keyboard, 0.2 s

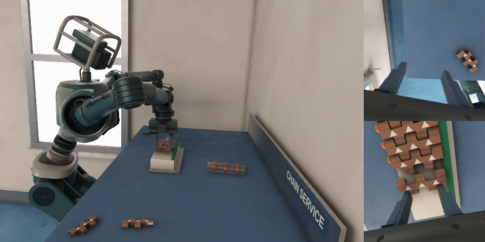R -60 379 1126, 1 100 2, 100 -1 -8, 47. L -138 333 1701, 0 100 0, -26 0 -97, 64. Base. Camera 446, 1 23 97, 100 -5 0

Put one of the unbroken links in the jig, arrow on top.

R> d1 f6 w1 x10
